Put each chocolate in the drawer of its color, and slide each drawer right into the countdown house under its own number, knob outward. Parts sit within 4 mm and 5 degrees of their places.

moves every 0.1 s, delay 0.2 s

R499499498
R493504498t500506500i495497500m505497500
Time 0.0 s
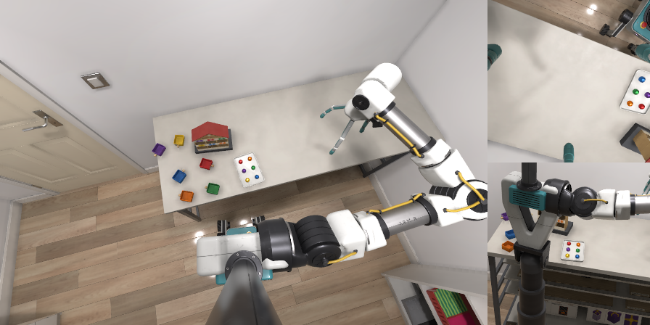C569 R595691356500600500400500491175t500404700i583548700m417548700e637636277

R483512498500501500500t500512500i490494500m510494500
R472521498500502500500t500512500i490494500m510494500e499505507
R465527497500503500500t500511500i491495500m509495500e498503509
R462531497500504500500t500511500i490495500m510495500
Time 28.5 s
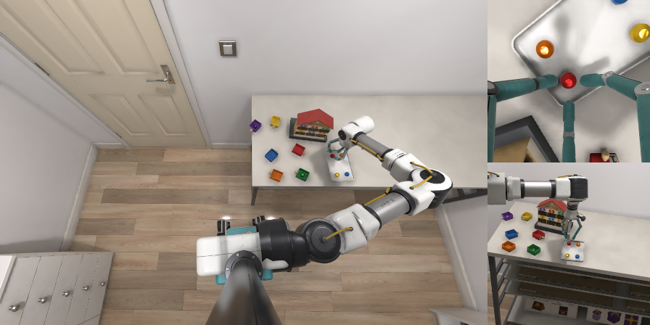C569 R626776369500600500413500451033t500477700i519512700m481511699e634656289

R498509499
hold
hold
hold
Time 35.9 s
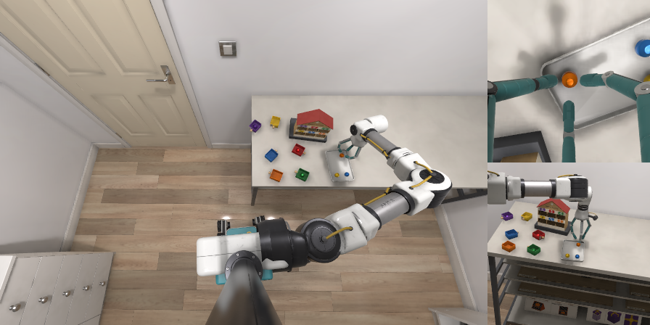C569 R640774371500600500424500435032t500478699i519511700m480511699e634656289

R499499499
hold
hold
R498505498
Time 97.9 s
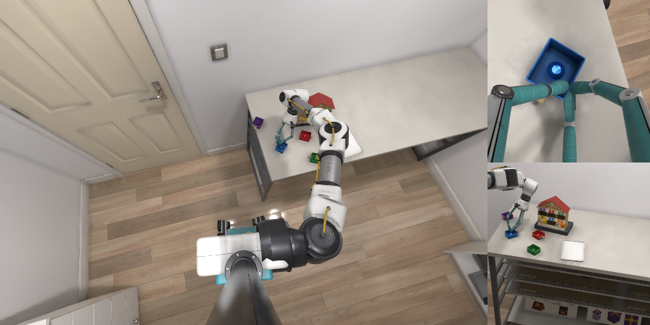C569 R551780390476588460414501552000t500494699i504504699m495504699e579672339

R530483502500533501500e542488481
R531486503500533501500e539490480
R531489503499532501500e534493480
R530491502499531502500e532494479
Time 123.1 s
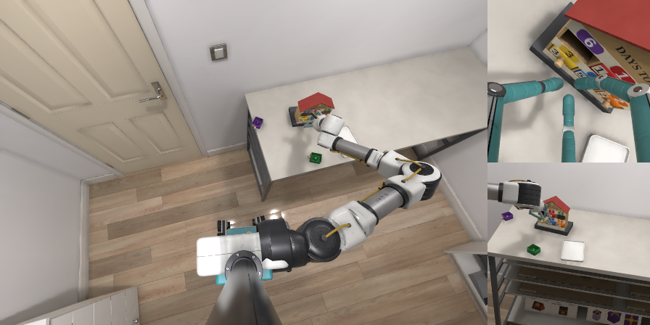C569 R591758410499583556593480531016t500486700i512508699m488507699e631658295

R451504497498470475500e482505528
R451505500498470476500
R450505503498471476500
R450504505497471476500
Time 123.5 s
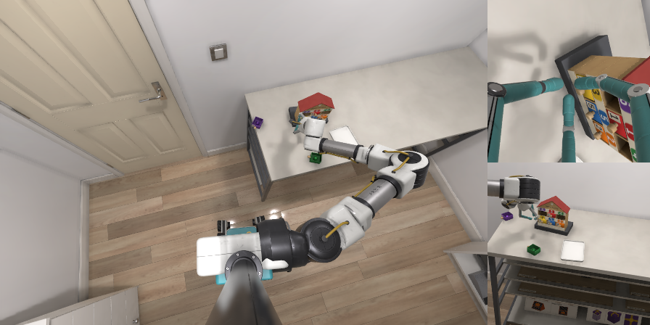C569 R575760409504583556566456561016t500486699i512508699m488507699e626658304

R450504507497471476500e468504536
R450504508496471476500e465503536
R450505507496471476500e462504535
R450504507496471476500e461505533
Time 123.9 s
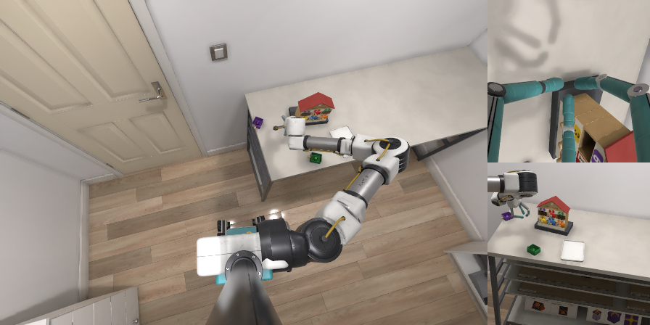C569 R559762410508583555526445579016t500486699i512508699m488507699e616659317

R450504507495471476500e459504531
R451505507495471476500
R451504508494471476500e454506528
R451505508494471476500
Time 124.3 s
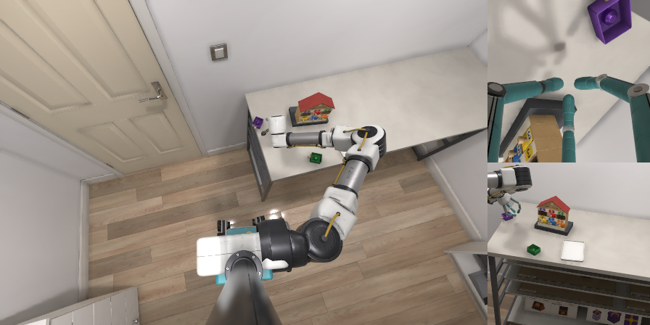C569 R542764413513583554481449584016t500486699i512508699m488507699e602661329

R451506507493471477500
R452506508493470477500e449503522
R454506508493471477500e450506518
R458508508493472477500e450507515
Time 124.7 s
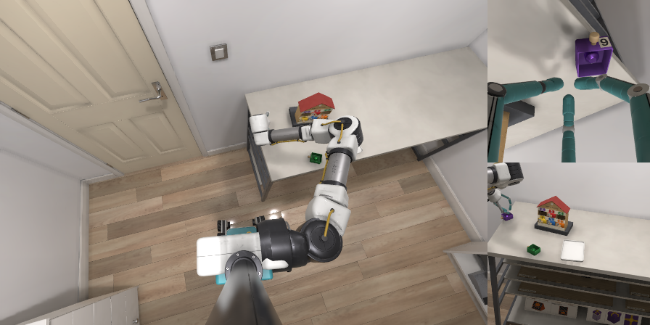C569 R526767416518583553441466573016t500486700i513508699m488507699e586662338

R464508508493474479500e458509510
R474508506494479483500e468513506
R484508504495485488500e481513502
R493505502497491493500
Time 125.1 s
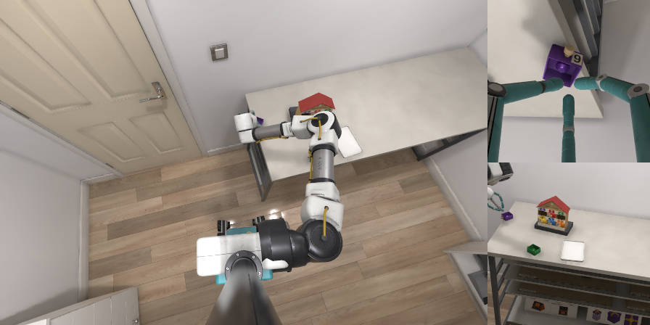C569 R513770419522582552414491551016t500486699i512508699m488507699e569664344

hold
hold
hold
hold
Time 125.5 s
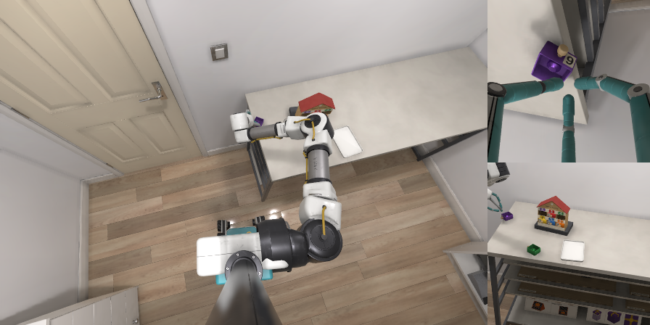C569 R511772420524582552409500541016t500486699i512508699m488507699e564667345

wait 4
R502508503501500500500
R505517506
R506523508
R504521507
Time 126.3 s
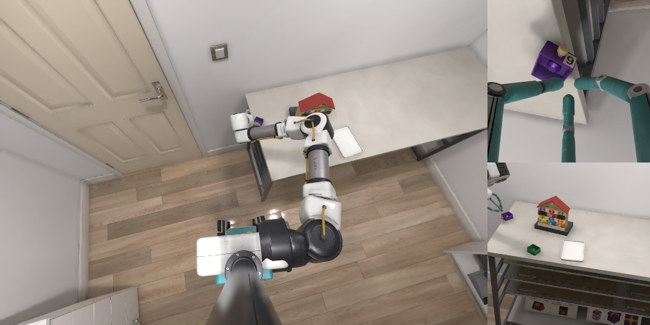C569 R511773421524582552409500541016t500486699i512508699m488507699e564667345

R502515505
R501510503
R500504502
hold
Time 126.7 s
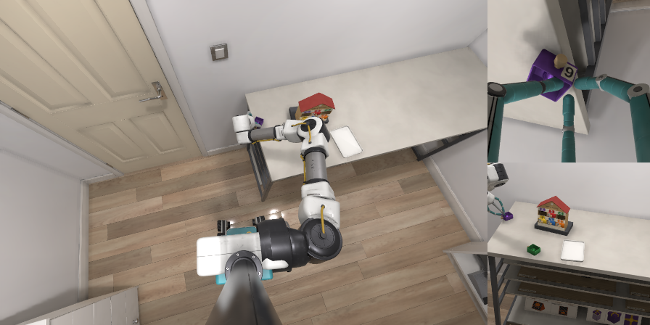C569 R513780424524582552409500541016t500486700i512508699m488507699e562673344

hold
Rt500503500i498499500m502499500
Rt500505500i496497500m504498500
Rt500505500m504498500
Rt500505500i496497500m504498500
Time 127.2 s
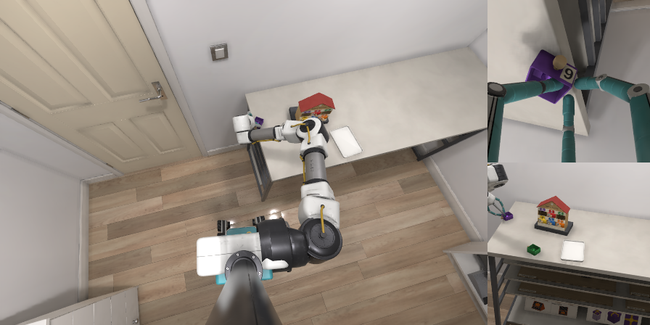C569 R513781424524582552409500541015t500486700i512507699m488507699e562674344

Rt500505500i496498500m504497500
Rt500500499i496498500m504497500
Rt500499500i495497500m500499500
Ri495496499
Rt500510497i494496497m508495496
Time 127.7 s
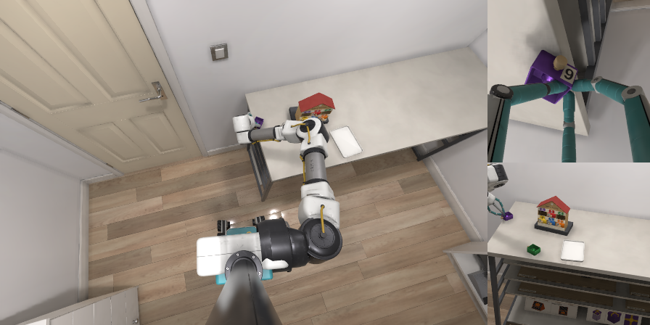C569 R513781424523582552409500541004t500491700i507505700m493505700e562674344

Rt500516495i487492493m517491493
Rt500519492i481488489m522487489
Rt500517493i480487489
Ri481487490
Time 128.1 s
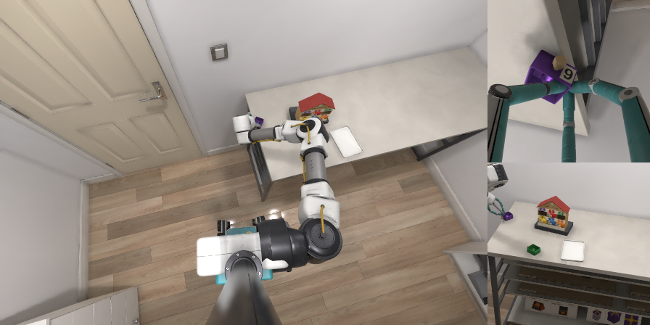C569 R513781424523582552409500541001t500492699i504504699m495504699e562674344

Ri482488491
Rt500516494
hold
R501497498
R507489496500499500500
R517479492500497500500e525482499
R534470484500496500500e550481492
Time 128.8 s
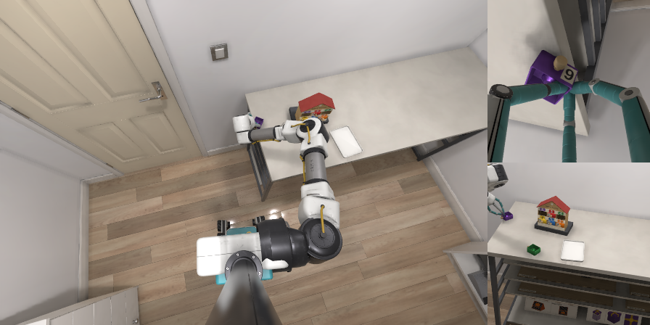C569 R513781424523582552409500541000t500493699i503504699m495504699e562674344

R551465478501495499500e567481484
R564466472501495499500
R569467471501495500500
R570471469500495500500
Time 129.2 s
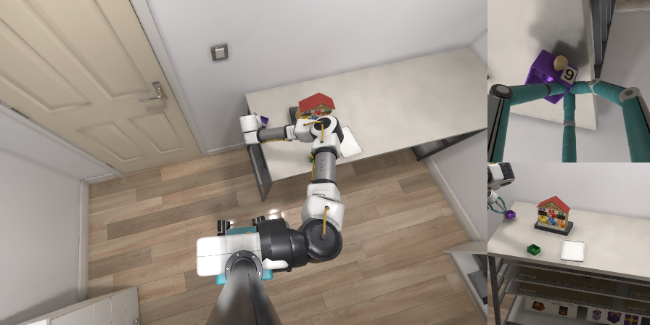C569 R523773420522582554407500537000t500493699i503504699m495504699e577668341

R570472470500495499500e576489451
R566476472501495499500e567493449
R562479476502494499500e559492448
R552484482502494499500e546492454
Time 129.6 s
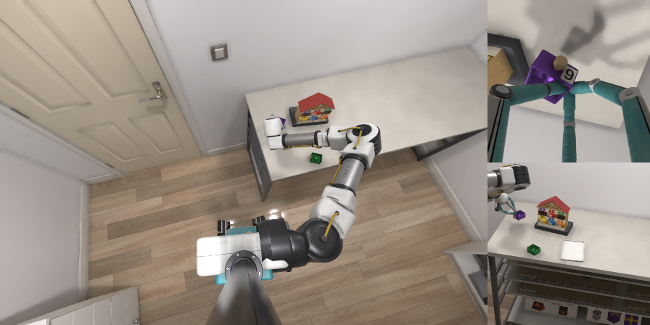C569 R546763410518581556405500531000t500493699i503504699m495504699e603661329

R543489487502493499500e537498458
R535493492502493498500e529505463
R530495495503493498500
R526496497504493498500
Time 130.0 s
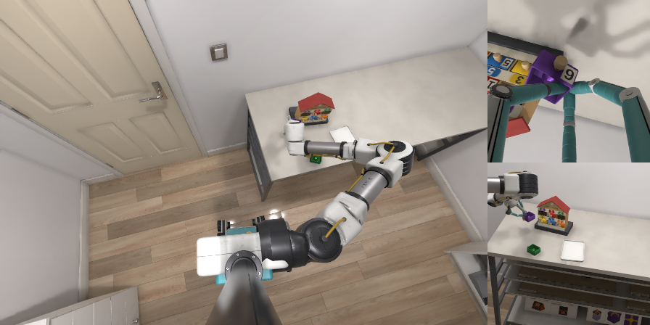C569 R565757404514580559403500524000t500493699i503504699m495504699e620659313

R522497499504493499500
R518498500505493499500
R515499502505492499500
R512500503505493499500
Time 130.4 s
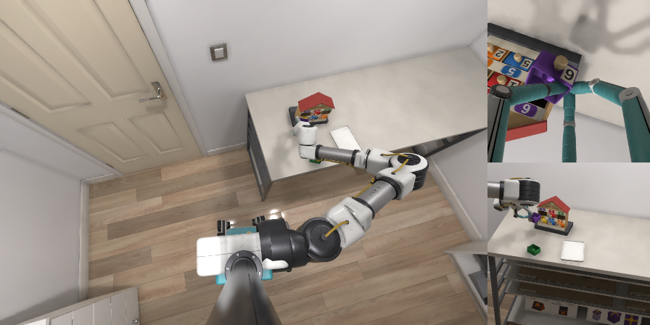C569 R575755404511577563401501516000t500493699i503504699m495504699e627660302

R509500505505493499500
R506501506506493500500
R503501506506493500500
R501500504504495500500
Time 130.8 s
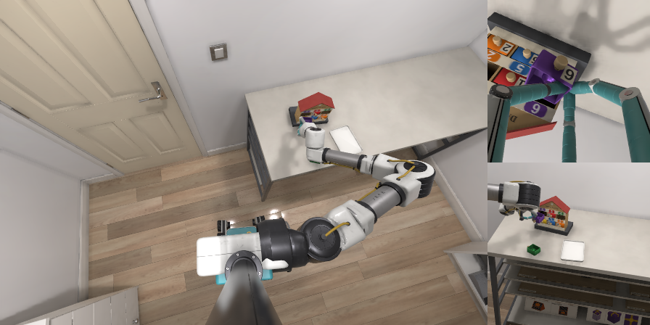C569 R579755405506574567400501507000t500493699i503504699m495504699e630661297

hold
R499499500
hold
hold
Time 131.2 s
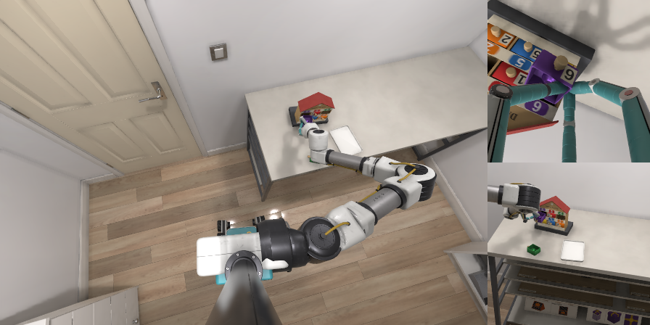C569 R580756408502570571400501501000t500493699i503504699m495504699e631662295

hold
R499498501499499499500
R499498503499498498500t501516494i481489491
R499498505
R498499504t501516494i482488490
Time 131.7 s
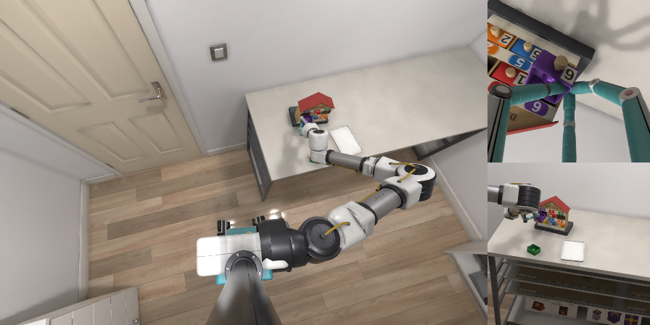C569 R580756408502570571400501501000t500493699i503504699m495504699e631662295

R497499504
R496501503
R496501503499500500500
R497500503498499500500
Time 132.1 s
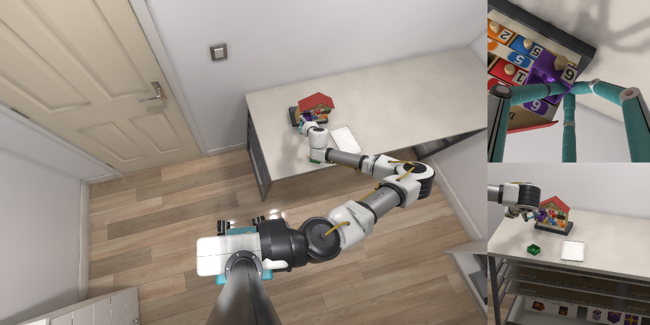C569 R580756409501571571400503499000t500493699i503504699m495504699e630662297

R499496504496497500500
R501494504493495499500
R503492505491494499500
R503493505490494499500e498489505
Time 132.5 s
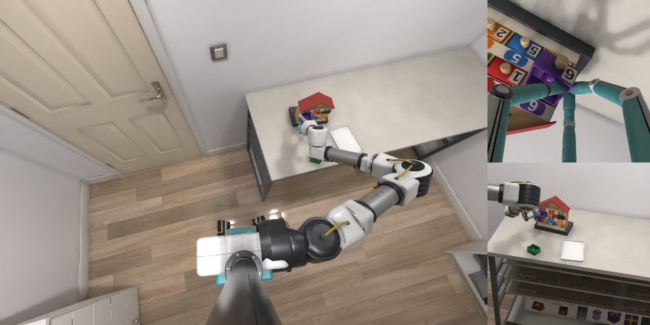C569 R579757411500572569400503498000t500493699i503504699m495504699e629661298

R503493506491494499500
R502494505492495499500
R500495506
R499497506497498500500
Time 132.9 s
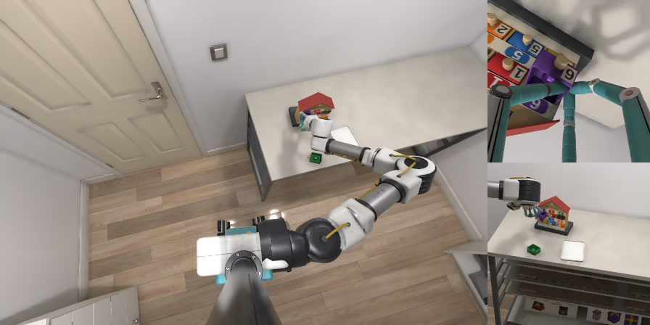C569 R580755412497579561400503490000t500493699i503504699m495504699e629658300

R498498505
R499498503
hold
hold
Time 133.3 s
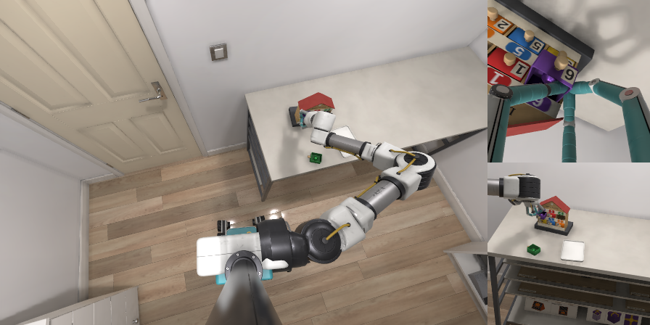C569 R580755414495582557401503487000t500493699i503504699m495504699e627655302

Rt501516494i483488491m519488491
R499498499t500508497i492494496m509494496
Rt500499500i500500501m500500501
Ri501500500m499500500
Rt500499500i501501500m499501500
Rt500499500i502501499m498501499
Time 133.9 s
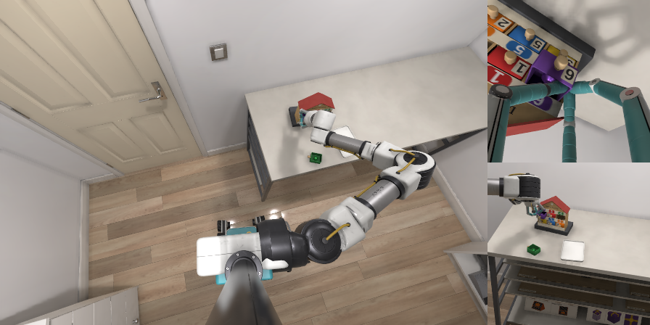C569 R580755415495582557401502487001t500492699i504504699m495504699e627655303

Rt500497499i503501499m497501499
Rt500497500i503501500
Ri503501500m498501500
Ri503501501m498501501
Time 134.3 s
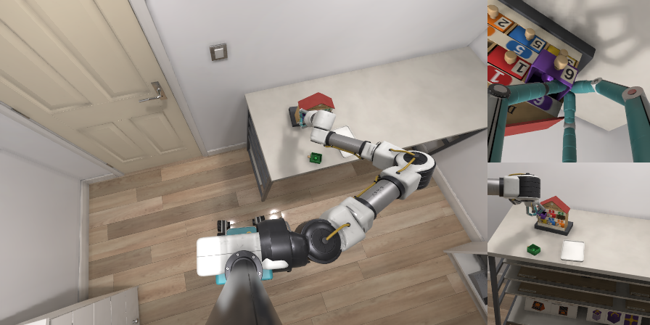C569 R580755415495582557401502487006t500490699i506506699m493506699e627655303

hold
R499495497
R499489494i501500500m499500500
R501485488500498498500
R503485482501494496500
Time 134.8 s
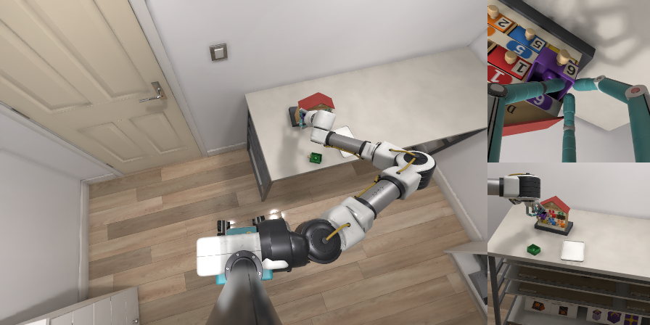C569 R580754415495582557401503487012t500487699i510507699m490507700e627655303

R507492475501491494500e513503476
R510502470501489494500e515506471
R510513473501489494500
R508521481501490494500
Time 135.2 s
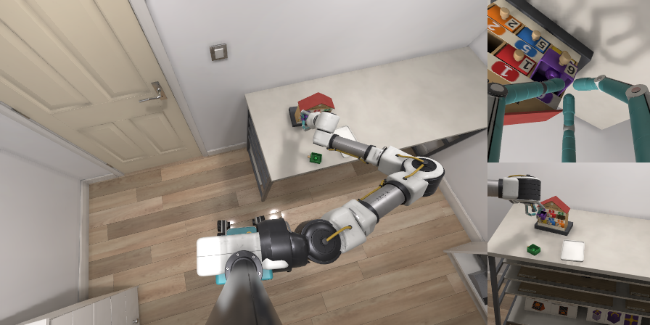C569 R582750409494582557402507480013t500487699i511507699m489507699e630655297

R503520494501492495500
R500514504
R498505512
R497500517
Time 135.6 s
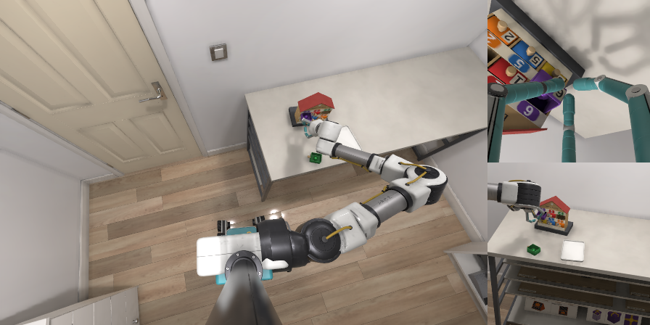C569 R585757404493582557406514469013t500487699i511507699m489507699e633657292

R496497520
R496497522
R496497518t500499500
R498497514
